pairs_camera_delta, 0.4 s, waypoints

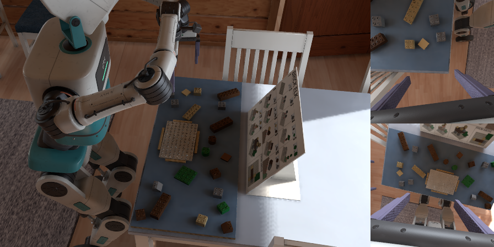R -47 -169 1431, -1 68 73, -3 73 -68, 128. L -20 -278 1783, -1 69 73, -100 4 -5, 128. Base. Camera 1224, 1 -68 -73

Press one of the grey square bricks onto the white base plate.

R: position x=+5 y=+11 z=-1 rotation rx=+0.0 ry=+0.2 rz=+0.2 | L: position x=-2 y=+11 z=-6 rotation rx=+0.3 ry=+0.1 rz=+0.0 | base forward=+0 left=+0 turn_left=+0.0
